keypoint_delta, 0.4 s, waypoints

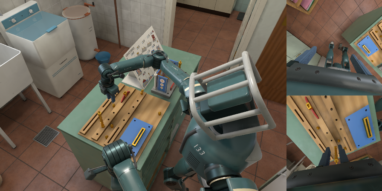R -187 885 764, 1 100 0, 73 0 -68, 26. L -73 708 243, 0 100 0, -5 0 100, 110. Base. Camera 1108, -1 75 66, 100 1 0

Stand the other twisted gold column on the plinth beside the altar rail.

R437503446499500500499501500 L500500500 B500500500
